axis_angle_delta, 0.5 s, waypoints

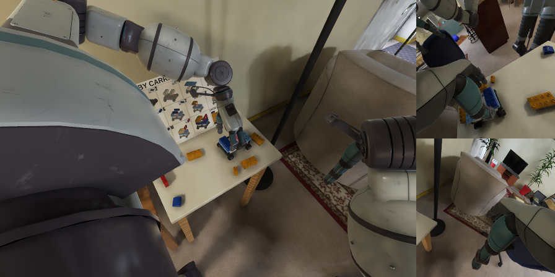R 597 73 1000, 0 0 -100, 100 0 0, 119, tips 21 -14 152, 30 130 154, 6 130 155. L 442 406 856, 0 1 -100, -2 100 1, 74, tips 21 -11 153, 30 -105 155, 6 -106 154. Base. Head 58 53. Camera 143 63 1457, 31 51 -80, 85 -52 0

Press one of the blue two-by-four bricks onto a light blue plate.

right position: 0.0 0.0 0.0; index: 0.0 0.0 0.0; middle: 0.0 0.0 0.0
left position: 0.1 0.1 0.0; rotation: -0.97 -0.23 0.00 0.7; gripper: 6.3; thumb: 0.0 -0.5 0.0; index: 0.0 0.7 0.0; middle: 0.0 0.7 0.0
base: 0.0 0.0 0.0
